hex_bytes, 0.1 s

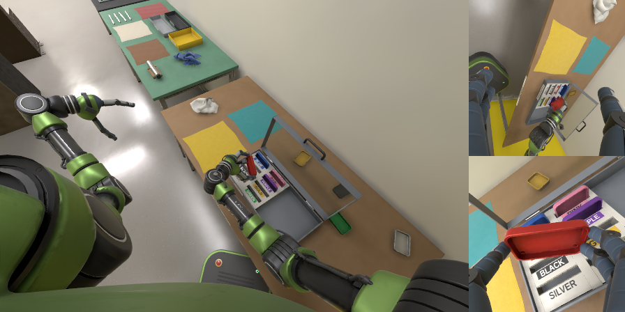R 70 779 432, 70 64 31, 17 28 -95, 91, tips 0 -55 146, 12 57 147, -12 50 147. L -445 567 518, 50 84 21, 53 -49 69, 126, tips 0 75 145, 12 -74 147, -12 -74 147. Base. Camera 1774, 0 85 53, 100 0 0

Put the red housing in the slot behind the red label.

7F37AA85383F869755654800800800800800800800800800800800800800800800000800800800800800800800800800800800800
